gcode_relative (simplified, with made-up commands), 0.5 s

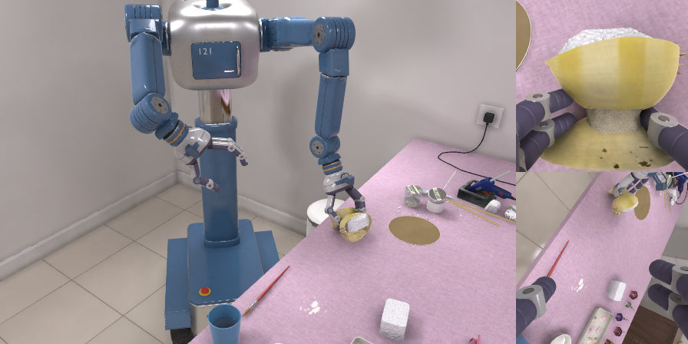R 679 -10 296, -2 71 -70, -3 70 71, 80, tips 0 -49 146, 12 48 146, -12 48 147. L 552 361 42, 46 26 -85, 32 -94 -12, 51, tips 0 37 145, 12 -32 147, -12 -30 147. Camera 1674 -74 835, -87 12 -48, 14 99 0

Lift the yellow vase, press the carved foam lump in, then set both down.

T1 G91 G1 X-0.4 Y0.0 Z-0.3 A0.0 B0.0 C0.0 S80.1
T2 G91 G1 X0.1 Y0.0 Z-3.7 A0.0 B0.0 C0.0 S36.1
